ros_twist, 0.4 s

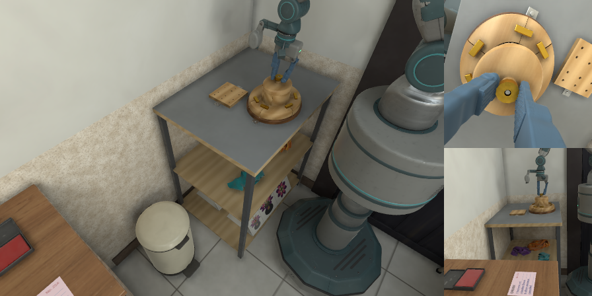R 453 112 136, 7 4 -100, 93 36 8, 27. Base. Camera -133 792 705, 54 -39 -75, -59 -81 0

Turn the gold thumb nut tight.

twist: {linear: {x: 0.001, y: -0.008, z: 0.000}, angular: {x: 0.00, y: 0.01, z: -0.58}}
gripper: {position: 0.019}
cmd_vel: {linear: {x: 0.000, y: 0.000}, angular: {z: 0.000}}
